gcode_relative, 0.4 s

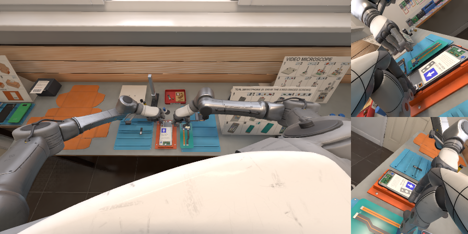R 416 -152 72, -18 6 -98, 32 95 0, 9, tips 17 33 122, 18 69 124, 7 47 80, -11 43 71. L 499 -46 38, -9 -29 -95, 30 90 -31, 0, tips 23 -48 87, 19 -51 134, 6 -47 80, -11 -44 71. Base. Head -18 60. Camera 116 -20 744, 47 -16 -87, -31 -95 0

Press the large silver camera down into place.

T1 G91 G1 X0.5 Y-0.1 Z-0.3 A0.0 B0.0 C0.0 S9.4
T2 G91 G1 X-1.1 Y-3.1 Z3.7
T2 M100 (index) -0.1 -1.1 0.2
